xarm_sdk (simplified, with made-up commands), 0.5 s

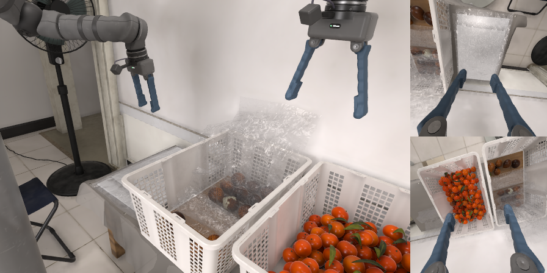R 513 -475 473, 0 0 -100, 10 99 0, 124. L 522 104 329, 17 -1 -98, 6 100 0, 62. Camera -20 -623 624, 69 59 -42, 66 -75 3
right.set_servo_cartesian([512.6, -475.4, 473.3, 179.8, 0.0, 174.0])
right.set_gripper_position(850)
left.set_servo_cartesian([522.4, 103.9, 329.5, 179.7, 10.0, 176.8])
left.set_gripper_position(422)

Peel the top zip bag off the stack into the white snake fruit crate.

right.set_servo_cartesian([502.8, -516.8, 484.0, 180.0, 0.0, 173.9])
left.set_servo_cartesian([528.8, 103.8, 198.1, 179.7, 22.2, 178.9])
